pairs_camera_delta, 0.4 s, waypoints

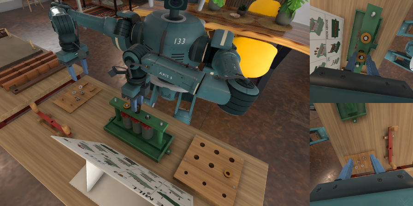R -323 -125 727, -5 70 71, -52 59 -61, 51. L -69 8 645, -6 70 72, 49 -60 63, 29. Base. Camera 1475, 5 -70 -72

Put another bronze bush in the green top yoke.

L: position x=-1 y=+6 z=+6 rotation rx=+1.2 ry=-11.2 rz=-11.8 grip=-29 | base forward=+0 left=+0 turn_left=+0.0
